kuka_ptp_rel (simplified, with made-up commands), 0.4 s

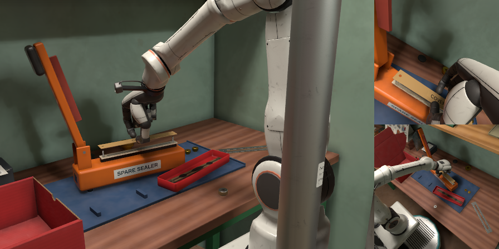R joints 0 0 120 -22 24 15, 619 0 120, 4 -1 -100, 99 -14 4, 12, tips 24 42 155, 25 87 157, 9 64 89, -15 61 79, -31 60 72. Torso joints 459. Camera -309 541 507, 75 -59 -30, -62 -78 -1

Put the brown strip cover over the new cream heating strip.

PTP_REL {A1 -0.19, A2 0.79, A3 0.31, A4 -2.36, A5 -0.85, A6 3.51}
GRIP(0.0)
